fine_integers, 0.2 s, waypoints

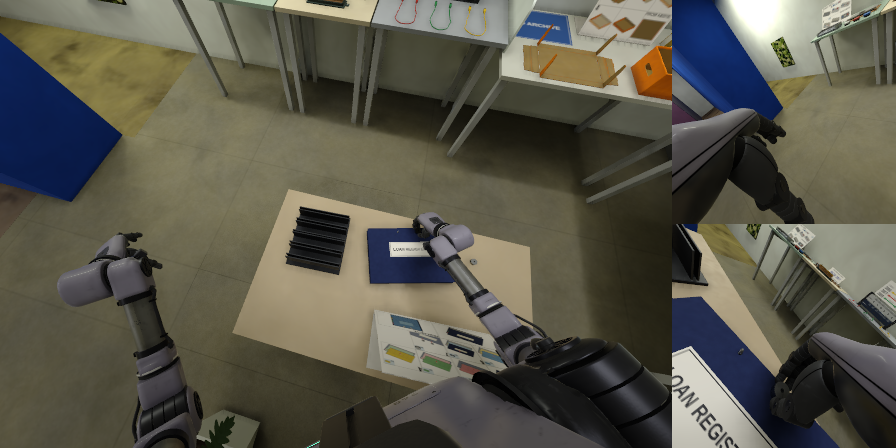R 378 -445 828, 1 1 -100, 99 -11 0, 17, tips 15 29 124, 22 61 125, 5 61 125, -12 42 57, -27 39 52. L 576 432 1048, 14 -6 -99, -92 -39 -11, 96, tips 15 12 123, 26 -105 124, 5 -106 125, -16 -106 122, -40 -102 103. Base. Camera 212 -21 1702, 34 -13 -93, -37 -93 0
37762,-44505,82850,-23404,-20890,-172,1697,1521,2907,12378,2172,6132,12530,500,6076,12538,-1164,4153,5656,-2747,3897,5202,57586,43238,104759,-25831,17220,-2333,9600,1504,1202,12308,2592,-10545,12443,500,-10622,12529,-1612,-10635,12168,-3973,-10203,10318,0,0,0

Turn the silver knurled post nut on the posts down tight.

37589,-44492,82748,-27502,-15222,-61,222,1659,4347,11949,2068,5189,12218,500,5211,12189,-1151,4154,5649,-2723,3899,5195,57553,43194,104738,-25839,17222,-2327,9600,1500,1195,12310,2592,-10540,12445,500,-10616,12531,-1612,-10634,12168,-3972,-10201,10319,-10,2,-1
